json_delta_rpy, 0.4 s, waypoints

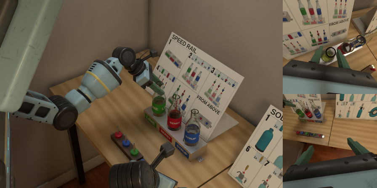R 443 -50 1071, 50 42 -76, 65 -76 0, 110. L 611 456 942, 65 -17 -74, -26 -97 -1, 45. Base. Camera 247 -536 1794, 21 74 -64, 96 -28 0

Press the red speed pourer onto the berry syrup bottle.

{"right": {"position": {"x": -0.1, "y": -0.5, "z": 0.1}}, "left": {"position": {"x": -12.4, "y": 1.3, "z": 41.3}, "rotation": {"roll": -0.4, "pitch": -0.1, "yaw": 0.8}, "grip": 0.47}, "base": {"forward": -0.6, "left": 0.0, "turn_left": 0.0}}
